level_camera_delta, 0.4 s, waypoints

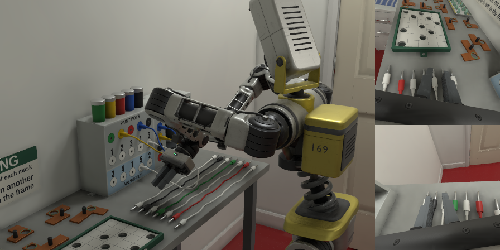R 149 667 1827, 16 57 81, 96 11 -27, 19. L -96 661 1442, -62 57 -54, -66 0 75, 20. Base. Camera 756, 0 31 95, 100 0 0

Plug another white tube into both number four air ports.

R450540548494534489500 L439542528501467500500 B500500500
